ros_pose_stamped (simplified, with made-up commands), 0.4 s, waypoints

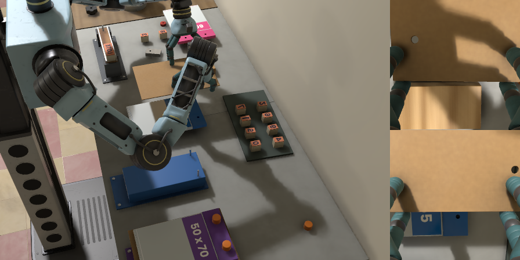R 445 -69 138, 0 41 -91, 100 1 0, 98, tips 19 -57 131, 19 57 130, -19 57 131, -19 -58 131. L 464 78 138, 1 -40 -92, -100 -1 0, 98, tips 19 57 131, 19 -57 131, -19 -57 132, -19 58 132. Base. Camera 162 -1129 1101, 18 66 -73, 97 -26 0
right_pose: {position: {x: 0.4454, y: -0.0691, z: 0.1384}, orientation: {x: -0.688, y: -0.694, z: -0.149, w: 0.148}}
right_gripper: {position: 0.0977}
right_thumb: {thumb_x: 0.0186, thumb_y: -0.0572, thumb_z: 0.1310}
right_index: {index_x: 0.0186, index_y: 0.0567, index_z: 0.1303}
right_middle: {middle_x: -0.0186, middle_y: 0.0572, middle_z: 0.1313}
right_ring: {ring_x: -0.0186, ring_y: -0.0580, ring_z: 0.1311}
left_pose: {position: {x: 0.4644, y: 0.0784, z: 0.1377}, orientation: {x: 0.695, y: -0.689, z: 0.147, w: 0.143}}
left_gripper: {position: 0.0981}
left_thumb: {thumb_x: 0.0186, thumb_y: 0.0570, thumb_z: 0.1307}
left_index: {index_x: 0.0186, index_y: -0.0574, index_z: 0.1309}
left_middle: {middle_x: -0.0186, middle_y: -0.0572, middle_z: 0.1316}
left_ring: {ring_x: -0.0186, ring_y: 0.0576, ring_z: 0.1316}
base: {forward: 0.0000, left: 0.0000, turn_left: 0.000}

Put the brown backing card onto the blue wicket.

right_pose: {position: {x: 0.3922, y: -0.1642, z: 0.1347}, orientation: {x: -0.690, y: -0.694, z: -0.144, w: 0.150}}
right_gripper: {position: 0.0983}
right_thumb: {thumb_x: 0.0186, thumb_y: -0.0568, thumb_z: 0.1311}
right_index: {index_x: 0.0186, index_y: 0.0578, index_z: 0.1314}
right_middle: {middle_x: -0.0186, middle_y: 0.0575, middle_z: 0.1316}
right_ring: {ring_x: -0.0186, ring_y: -0.0571, ring_z: 0.1312}
left_pose: {position: {x: 0.4127, y: -0.0198, z: 0.1353}, orientation: {x: 0.692, y: -0.691, z: 0.147, w: 0.148}}
left_gripper: {position: 0.0983}
left_thumb: {thumb_x: 0.0186, thumb_y: 0.0571, thumb_z: 0.1307}
left_index: {index_x: 0.0186, index_y: -0.0575, index_z: 0.1309}
left_middle: {middle_x: -0.0186, middle_y: -0.0566, middle_z: 0.1318}
left_ring: {ring_x: -0.0186, ring_y: 0.0574, ring_z: 0.1319}
base: {forward: -0.0001, left: -0.0001, turn_left: 0.000}
